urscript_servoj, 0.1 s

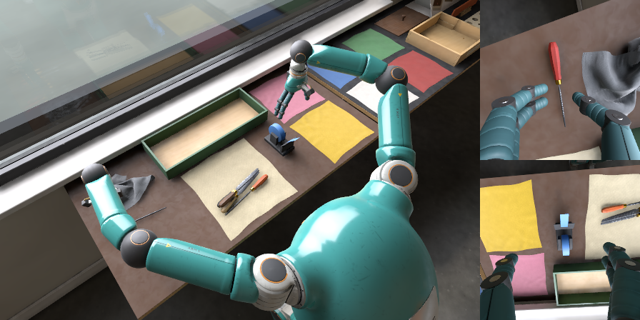R joints 132 77 -85 89 -70 98 131, 543 -274 250, 0 0 -100, 0 100 0, 126, tips 0 -75 146, 12 74 147, -12 74 147. L joints 112 71 -90 52 -74 84 -14, 635 444 92, 0 0 -100, 94 -33 0, 37, tips 0 28 146, 12 -27 147, -12 -26 147. Torso joints 371. Base. Camera -69 425 1119, 49 -35 -80, -61 -79 -2
servoj([2.3039, 1.3409, -1.4853, 1.5493, -1.2268, 1.7172, 2.2931]) # right
rq_move(0) # right
set_thumb([0.000, -0.075, 0.146]) # right
set_index([0.012, 0.074, 0.147]) # right
set_middle([-0.012, 0.074, 0.147]) # right
servoj([1.9551, 1.2307, -1.5735, 0.9008, -1.2959, 1.4636, -0.2530]) # left
rq_move(180) # left
set_thumb([0.000, 0.028, 0.146]) # left
set_index([0.012, -0.027, 0.147]) # left
set_middle([-0.012, -0.026, 0.147]) # left
set_torso([0.371])
set_base([0.000, 0.000, 0.0000])

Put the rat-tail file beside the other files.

servoj([1.9237, 1.2100, -1.5751, 0.8275, -1.2849, 1.4472, -0.1816]) # left
set_thumb([0.000, 0.027, 0.146]) # left
set_index([0.012, -0.026, 0.147]) # left
